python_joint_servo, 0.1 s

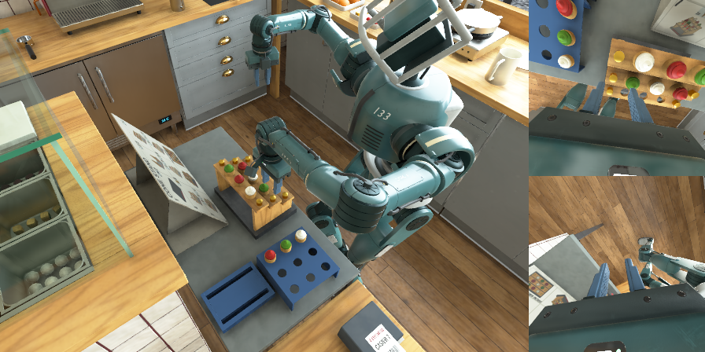R joints 112 88 -95 121 -81 104 -60, 332 -394 218, 1 0 -100, -100 -7 -1, 29. L joints 111 25 -105 104 107 -81 99, 416 60 187, 0 0 -100, 40 -92 0, 42. Torso joints 415. Base. Camera 574 653 966, -14 -62 -77, -97 24 -1
right.servo_j([1.958, 1.543, -1.662, 2.109, -1.410, 1.808, -1.053])
right.gripper.move(0.029)
left.servo_j([1.938, 0.435, -1.828, 1.815, 1.875, -1.406, 1.723])
left.gripper.move(0.042)
torso.move(0.415)
base.move(0.000, 0.000, 0.000)

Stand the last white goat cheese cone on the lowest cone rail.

right.servo_j([1.959, 1.542, -1.661, 2.109, -1.409, 1.810, -1.052])
left.servo_j([1.940, 0.584, -1.873, 1.973, 1.822, -1.374, 1.716])
